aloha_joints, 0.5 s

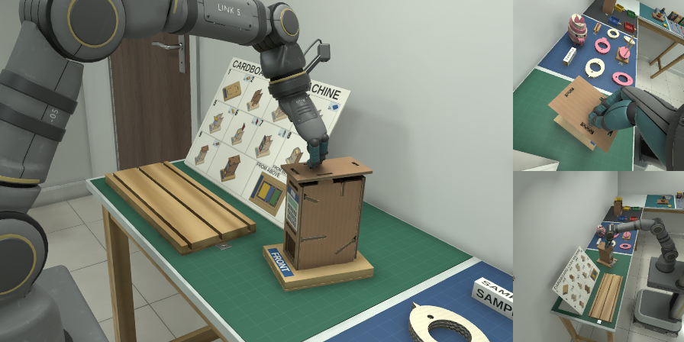R joints -13 22 -2 80 -20 72 129, 552 41 178, 38 28 -88, -21 -90 -38, 0, tips 12 36 105, 18 44 106, 3 42 105. Torso joints 486. Base. Camera 34 -547 473, 52 76 -38, 83 -56 3
[-0.232, 0.388, -0.042, 1.399, -0.357, 1.258, 2.249, 0.00, 0.012, 0.036, 0.105, 0.018, 0.044, 0.106, 0.003, 0.042, 0.105, 0.486, 0.000, 0.000, 0.000]

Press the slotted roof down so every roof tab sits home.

[-0.227, 0.384, -0.044, 1.414, -0.357, 1.246, 2.245, 0.00, 0.013, 0.039, 0.104, 0.018, 0.042, 0.105, 0.003, 0.042, 0.105, 0.486, 0.000, 0.000, 0.000]
